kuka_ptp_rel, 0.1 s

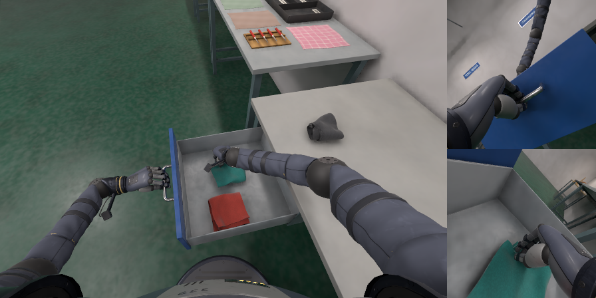R joints 53 6 -99 51 28 -28 57, 594 19 607, 3 1 -100, 90 44 3, 0, tips 16 38 125, 21 53 126, 4 53 126, -13 48 121, -28 49 109. L joints 9 32 -17 61 128 -80 -114, 438 211 703, 16 -75 -65, -15 63 -76, 0, tips 15 -42 124, 20 -49 123, 4 -48 122, -13 -50 120, -26 -59 109. Torso joints 669. Base. Head 0 54. Camera 124 1 1371, 59 0 -81, 0 -100 0

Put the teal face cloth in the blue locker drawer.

R: PTP_REL {A1 0.36, A2 0.34, A3 -0.08, A4 0.70, A5 0.51, A6 -0.23, A7 -0.41}
R: GRIP(0.2)
R: SET_thumb({thumb_x 0.5, thumb_y 1.7, thumb_z -0.5})
R: SET_index({index_x -0.1, index_y -1.0, index_z -0.2})
R: SET_middle({middle_x 0.6, middle_y -1.5, middle_z 0.3})
